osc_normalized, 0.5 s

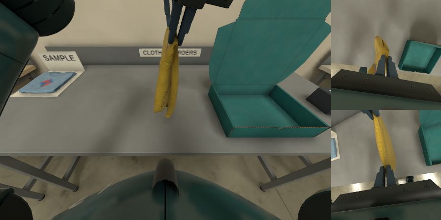R 372 -21 324, 48 15 -87, 1 -99 -17, 6. L 534 -18 328, 11 -11 -99, 1 -99 11, 6. Base. Head 0 45. Camera 110 0 381, 71 0 -71, 0 -100 0

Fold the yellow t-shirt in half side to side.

[-0.004, 0.011, 0.005, 0.000, 0.000, 0.000, 0.90, 0.000, 0.000, 0.000, 0.000, 0.000, 0.000, 0.90, 0.000, 0.000, 0.000, 0.000, 0.000]
